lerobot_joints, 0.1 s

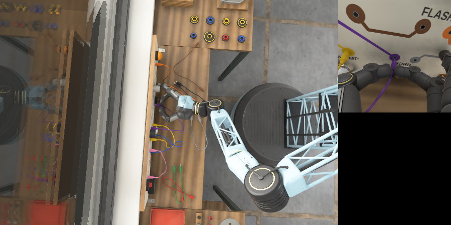R joints -36 93 -38 103 18 -60 128, 830 -38 93, 91 -11 -41, -6 -99 14, 3, tips 0 -18 160, 30 95 176, 0 9 160, -30 102 174. Torso joints 807. Base. Camera 793 118 1467, 0 -9 -100, -100 -3 1
{"j1.pos": -35.9, "j2.pos": 93.5, "j3.pos": -38.2, "j4.pos": 102.6, "j5.pos": 17.7, "j6.pos": -59.6, "j7.pos": 127.6, "grip.pos": 2, "thumb_x.pos": 0.0, "thumb_y.pos": -17.7, "thumb_z.pos": 159.7, "index_x.pos": 30.3, "index_y.pos": 95.2, "index_z.pos": 176.0, "middle_x.pos": 0.0, "middle_y.pos": 8.9, "middle_z.pos": 160.2, "ring_x.pos": -30.3, "ring_y.pos": 102.3, "ring_z.pos": 173.8, "t1.pos": 806.5, "forward.pos": 0.0, "left.pos": 0.0, "turn_left.pos": 0.0}

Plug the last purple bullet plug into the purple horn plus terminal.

{"j1.pos": -35.6, "j2.pos": 93.9, "j3.pos": -38.4, "j4.pos": 102.3, "j5.pos": 17.0, "j6.pos": -60.8, "j7.pos": 127.7, "grip.pos": 0, "thumb_x.pos": 0.0, "thumb_y.pos": -6.6, "thumb_z.pos": 152.5, "index_x.pos": 30.3, "index_y.pos": 95.2, "index_z.pos": 176.1, "middle_x.pos": 0.0, "middle_y.pos": -5.4, "middle_z.pos": 151.6, "ring_x.pos": -30.3, "ring_y.pos": 108.2, "ring_z.pos": 169.5, "t1.pos": 806.6, "forward.pos": 0.0, "left.pos": 0.0, "turn_left.pos": 0.0}
